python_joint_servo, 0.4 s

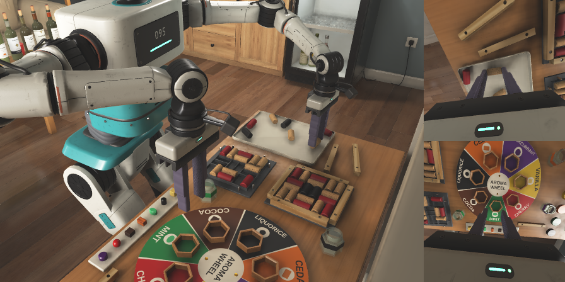R joints 119 64 -116 116 -78 86 -122, 400 -300 167, 0 0 -100, -17 -99 0, 40. L joints 90 37 -107 76 -86 74 25, 548 250 30, 0 1 -100, -23 -97 -1, 44. Torso joints 293. Base. Camera 688 -773 668, -38 75 -55, 89 45 -1
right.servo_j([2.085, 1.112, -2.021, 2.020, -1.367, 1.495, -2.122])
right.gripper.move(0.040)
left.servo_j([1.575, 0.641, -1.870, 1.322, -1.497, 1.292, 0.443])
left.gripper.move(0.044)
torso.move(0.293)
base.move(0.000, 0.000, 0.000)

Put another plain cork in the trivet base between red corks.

left.servo_j([1.629, 0.649, -1.850, 1.388, -1.483, 1.345, 0.503])
left.gripper.move(0.037)
